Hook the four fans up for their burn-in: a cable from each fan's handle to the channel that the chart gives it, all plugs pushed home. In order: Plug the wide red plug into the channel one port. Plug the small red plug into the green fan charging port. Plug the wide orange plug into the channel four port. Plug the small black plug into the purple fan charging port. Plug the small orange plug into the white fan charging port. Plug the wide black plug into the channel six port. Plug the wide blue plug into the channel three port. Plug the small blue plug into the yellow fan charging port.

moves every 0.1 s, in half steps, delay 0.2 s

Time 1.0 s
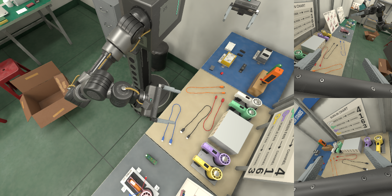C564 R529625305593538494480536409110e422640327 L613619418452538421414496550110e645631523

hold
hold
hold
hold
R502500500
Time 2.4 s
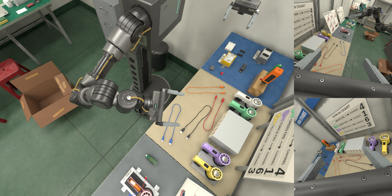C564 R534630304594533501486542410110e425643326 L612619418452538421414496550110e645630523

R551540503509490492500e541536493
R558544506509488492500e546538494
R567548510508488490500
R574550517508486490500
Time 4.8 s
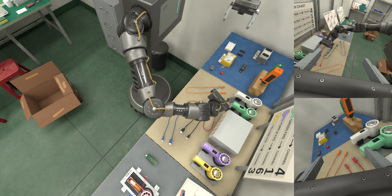C564 R619692353570540559557520420110e506652316 L613619418452538421414496550110e645630523

R514528499478490502500e535470500
R509524496480492500500e528474499
R507516495484492499500e522478500
R505514493486494501500e516486501
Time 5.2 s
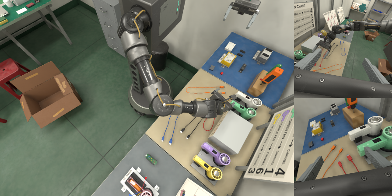C564 R622698354564550557563507423110e515646316 L613619418452538421414496550110e645630523

R503508493490496502500e512488500
R502506498e506494501
Re502494500
hold
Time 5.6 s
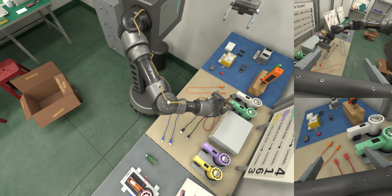C564 R623701353562555555566500425110e519643316 L613619418452538421414496550110e645630523

hold
hold
R505506503500500498460
R507516507500500498460
R512526510500500500460
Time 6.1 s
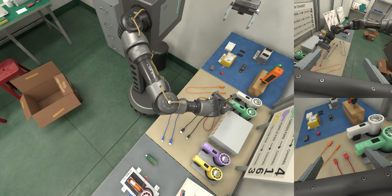C564 R623701353562556555566500425110e519642316 L613619418452538421414496550110e645630523

R514528512500500500460
R514530512500500500460
R512530512500500500465
R514532512
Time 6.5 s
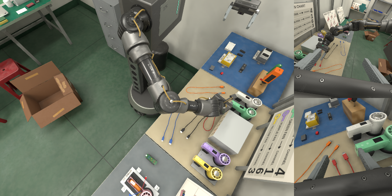C564 R625705354563555555566500425070e522644318 L613619418452538421414496550110e645630523

R514532512
R514534512
R512536510
R510534510
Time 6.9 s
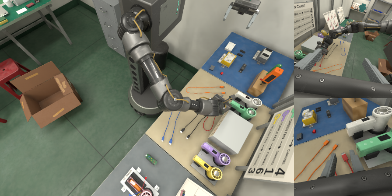C564 R628712357562555555566500425035e526648323 L613619418452538421414496550110e645630523

R507530507498502500500
R505520505
R502512502
R502508502
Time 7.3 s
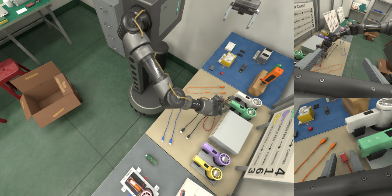C564 R630718359563555555566500425035e529651327 L613619418452538421414496550110e645630523

R500508500
R500508500
R500506500500500500465
hold
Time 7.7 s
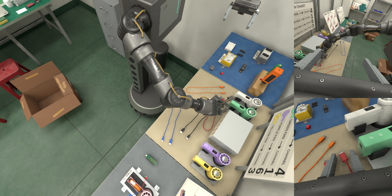C564 R631721359563556554566500425035e530652328 L613619418452538421414496550110e645630523

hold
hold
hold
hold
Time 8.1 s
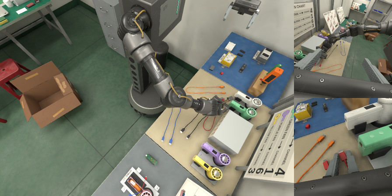C564 R631722359563556554566500425016e530652329 L613619418452538421414496550110e645630523

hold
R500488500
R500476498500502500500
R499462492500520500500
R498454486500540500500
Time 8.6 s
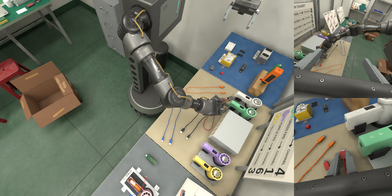C564 R631720359563556554566500424015e530652328 L613619418452538421414496550110e645630523

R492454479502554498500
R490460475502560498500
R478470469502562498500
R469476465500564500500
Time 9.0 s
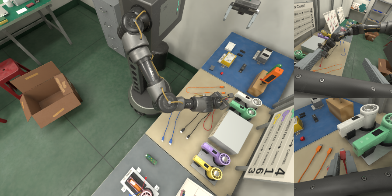C564 R630712356576555535542500409016e520653323 L613619418452538421414496550110e645630523

R458486459500564500500
R449492456500564500500
R445498453500562500500
R449500452498562500500
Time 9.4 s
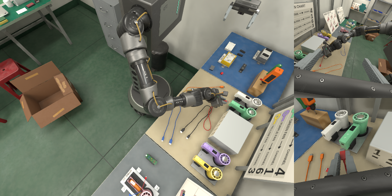C564 R623707349583555500499500400015e508659321 L613619418452538421414496550110e645630523

R463506454498564500500
R480512459498562500500
R498516468500554500500
R511518472498544500500
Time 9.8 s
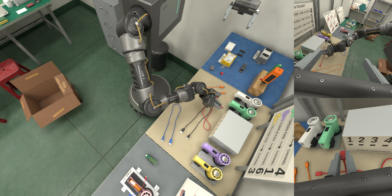C564 R614707339575555465457501410015e503666324 L612619418452538421414496550110e645630523

R517514479498526500500
R518508485
R508504490
R504500497500500500500
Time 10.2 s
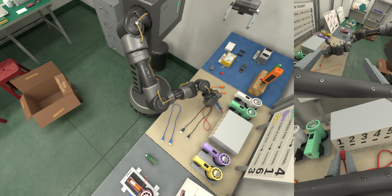C564 R616711334564555446436500424015e512668330 L613619418452538421414496550110e645630523

R500500500
hold
hold
R502502500
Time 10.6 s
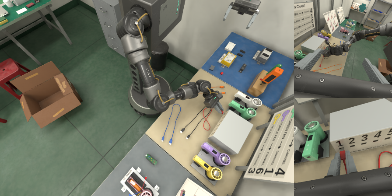C564 R617711333564555446435501424015e513668331 L612619418452538421414496550110e645630523

R504504501
R506504501
R508502497
R509500492
